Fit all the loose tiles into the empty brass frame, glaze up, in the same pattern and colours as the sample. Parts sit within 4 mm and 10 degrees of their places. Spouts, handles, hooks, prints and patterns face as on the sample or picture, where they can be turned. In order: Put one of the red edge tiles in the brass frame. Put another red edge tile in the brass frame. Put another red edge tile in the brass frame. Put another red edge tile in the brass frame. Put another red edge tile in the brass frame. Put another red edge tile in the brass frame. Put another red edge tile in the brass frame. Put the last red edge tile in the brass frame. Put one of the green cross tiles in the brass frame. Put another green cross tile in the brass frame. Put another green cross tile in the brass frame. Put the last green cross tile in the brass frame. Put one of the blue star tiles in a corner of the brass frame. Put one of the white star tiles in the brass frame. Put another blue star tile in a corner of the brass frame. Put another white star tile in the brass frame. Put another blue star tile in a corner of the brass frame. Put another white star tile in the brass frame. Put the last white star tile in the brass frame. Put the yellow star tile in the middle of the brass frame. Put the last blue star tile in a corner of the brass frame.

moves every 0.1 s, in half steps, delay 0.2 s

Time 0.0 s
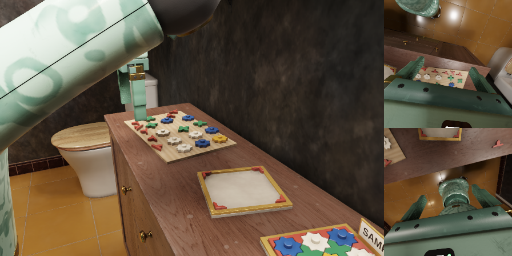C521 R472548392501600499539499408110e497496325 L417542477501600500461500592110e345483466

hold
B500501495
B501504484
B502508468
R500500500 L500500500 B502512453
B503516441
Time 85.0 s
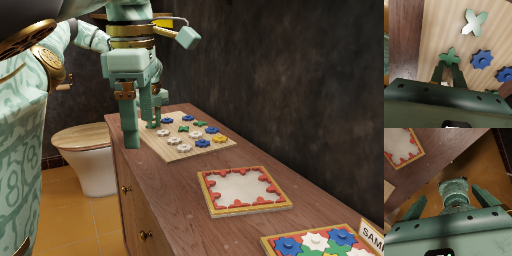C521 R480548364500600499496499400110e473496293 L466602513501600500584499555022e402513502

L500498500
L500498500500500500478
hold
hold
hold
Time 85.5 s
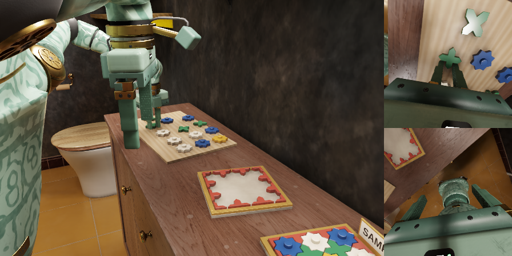C521 R480548364500600499496499400110e473496293 L466602512501600500584499555014e402513502

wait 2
L500492500
L499482498
L501468497
L506460490500502500500
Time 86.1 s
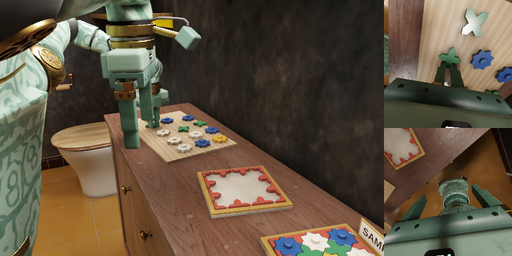C521 R480548364500600499496499400110e473496293 L466600512501600500584499555013e401512502

L519466473500506500500
L531478454498508501500
L547490433498508501500
L557496418500510500500
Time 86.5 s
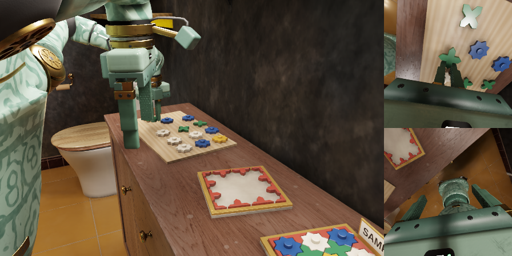C521 R480548364500600499496499400110e473496293 L469594507501600500586499552013e402511501

L560500412500510500500e549552516
L561500411499510498500e553570515
L563500410499510498500
L562500408500510500500
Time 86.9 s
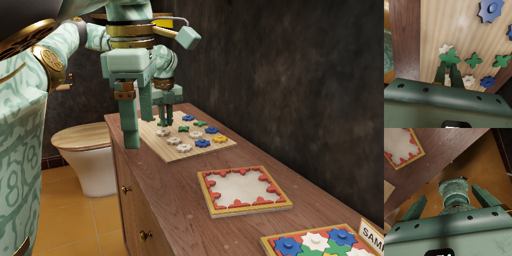C521 R480548364500600499496499400110e473496293 L482593489501600499589499546013e412521504

L562502408500510500500
L563502410500510500500
L563500410500510500500
L560498409502510499500
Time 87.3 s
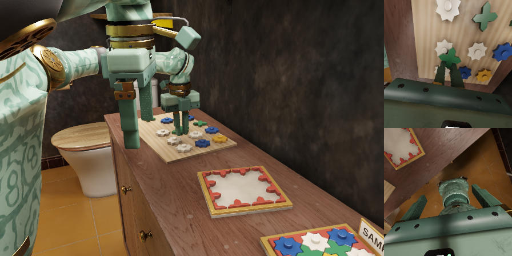C521 R480548364500600499496499400110e473496293 L495594470501600499592500539013e430546502

L560498409501510497500
L560498409499512498500
L560500409500512500500
L560500409500510500500
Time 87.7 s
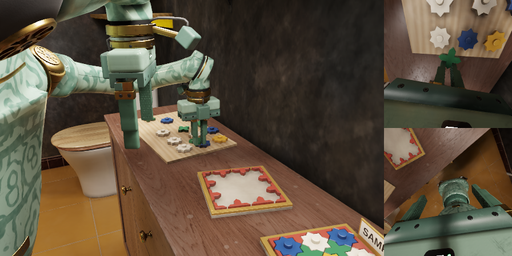C521 R480548364500600499496499400110e473496293 L508593451501600499595500532013e450557491

L560500409499510498500
L560502412499510498500
L560506412499510498500
L557510416499510498500
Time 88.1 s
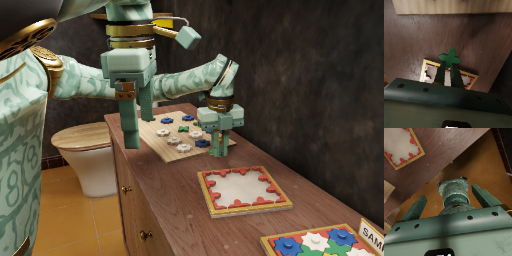C521 R480548364500600499496499400110e473496293 L521594431500600499597500524013e467559476

L550514427501510497500
L539516440499508498500e530518432
L525514460499506498500e517518450
L515512478499504498500
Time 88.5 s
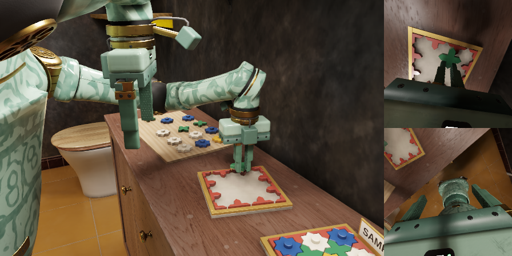C521 R480548364500600499496499400110e473496293 L531596417500600499598500518013e476560462

L507508492
L502506499
hold
hold
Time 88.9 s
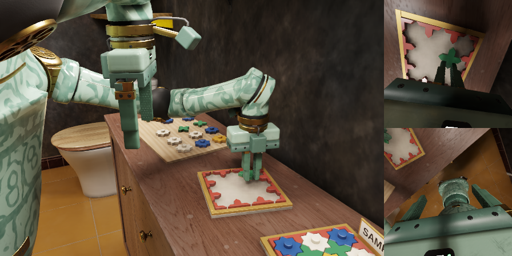C521 R480548364500600499496499400110e473496293 L535598412501600499599499516013e478563455

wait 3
L497502499
L496504500
L497506502
L498510501
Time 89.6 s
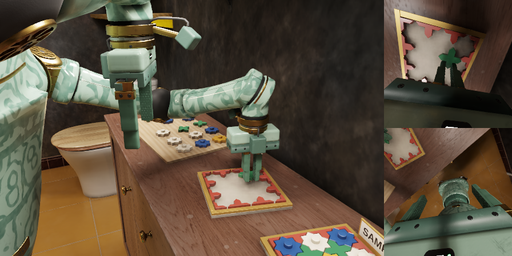C521 R480548364500600499496499400110e473496293 L535599412501600498599499516013e478564455

L499512498
L499512498
L498508501
L498504501
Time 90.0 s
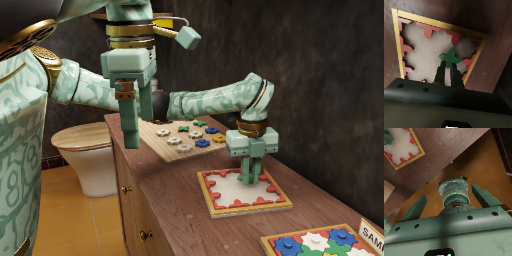C521 R480548364500600499496499400110e473496293 L534601412501600498599499516013e477565455

hold
hold
L500500500500500500510
L500500500500500500509
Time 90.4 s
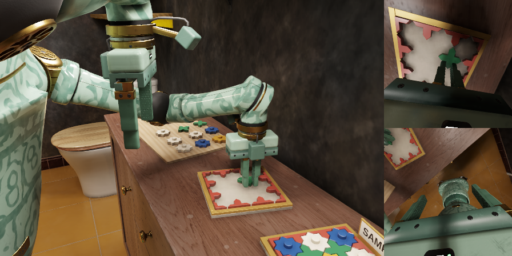C521 R480548364500600499496499400110e473496293 L534602412501600499599499516013e477566455

hold
hold
L497492499
L497484499
L498470504500498500500
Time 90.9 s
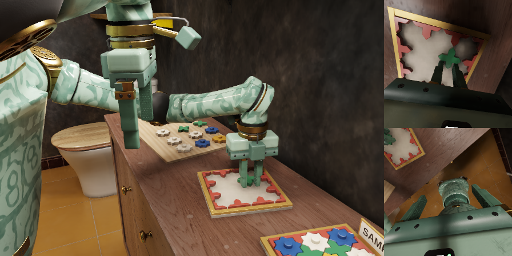C521 R480548364500600499496499400110e473496293 L534602412501600499599499516022e477566455

L497456506
L490454522500494500500
L479466547500488500500
L468482572500484500500
